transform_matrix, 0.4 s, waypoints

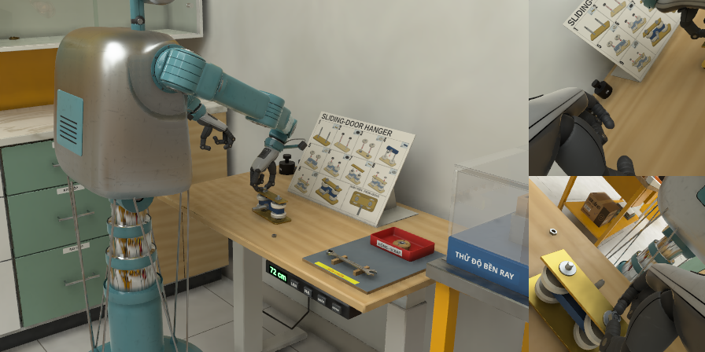R 429 -67 68, 0 0 -100, -100 -8 0, 2, tips 17 33 106, 18 57 108, 6 44 71. L 428 195 142, 0 0 -100, -94 34 0, 27, tips 16 -18 106, 17 -76 107, 6 -44 74. Base. Camera -743 -1645 749, 57 76 -31, 80 -60 0
right matrix: 0.082 -0.997 0.003 0.429 -0.997 -0.082 -0.002 -0.067 0.002 -0.003 -1.000 0.068; gripper: 0.002; thumb: 0.017 0.033 0.106; index: 0.018 0.057 0.108; middle: 0.006 0.044 0.071
left matrix: -0.340 -0.940 0.003 0.428 -0.940 0.340 -0.003 0.195 0.002 -0.004 -1.000 0.142; gripper: 0.027; thumb: 0.016 -0.018 0.106; index: 0.017 -0.076 0.107; middle: 0.006 -0.044 0.074
base: 0.000 0.000 0.000

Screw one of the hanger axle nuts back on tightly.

right matrix: -0.760 -0.649 0.002 0.432 -0.649 0.760 -0.004 -0.068 0.001 -0.004 -1.000 0.067; gripper: 0.000; thumb: 0.018 0.035 0.105; index: 0.019 0.054 0.107; middle: 0.006 0.044 0.066
left matrix: -0.340 -0.940 0.003 0.427 -0.940 0.340 -0.002 0.194 0.001 -0.003 -1.000 0.142; index: 0.016 -0.077 0.108
